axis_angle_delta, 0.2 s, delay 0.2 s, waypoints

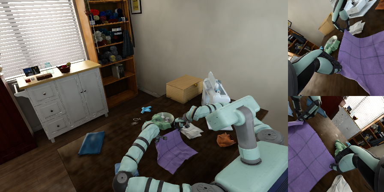R 592 -62 122, 4 1 -100, 98 21 5, 0, tips 14 34 104, 18 45 104, 4 42 103. L 593 115 123, 2 -3 -100, -70 71 -3, 0, tips 11 -37 104, 19 -40 105, 3 -41 107. Base. Camera -24 540 845, 76 -44 -47, -54 -84 -8

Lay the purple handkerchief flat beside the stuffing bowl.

right position: 3.2 0.0 -3.5; rotation: 0.23 -0.97 0.00 3.1; gripper: 0.0; thumb: 0.0 0.3 -0.1; index: 0.0 -0.4 -0.1; middle: 0.0 0.0 0.0
left position: 3.1 0.1 -3.5; rotation: 0.24 -0.91 0.33 0.3; thumb: 0.3 -1.1 -0.5; index: -0.2 0.7 -0.3; middle: 0.1 0.6 -0.4
base: 0.0 0.0 0.0
